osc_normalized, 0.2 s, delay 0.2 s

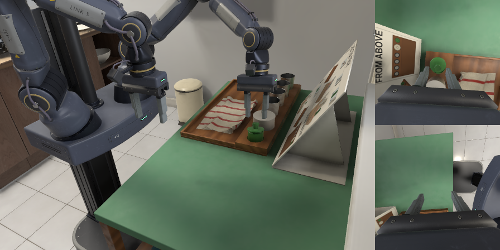R 396 -117 206, 0 -1 -100, -100 -9 0, 70. L 578 154 114, 10 -24 -96, -99 -10 -8, 42. Base. Camera 889 -600 571, -53 68 -51, 82 56 -10

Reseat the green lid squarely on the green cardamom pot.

[0.000, 0.000, 0.000, 0.000, 0.000, 0.000, -0.27, 0.010, -0.020, -0.080, -0.015, -0.013, -0.014, 0.24, 0.000, 0.000, 0.000]
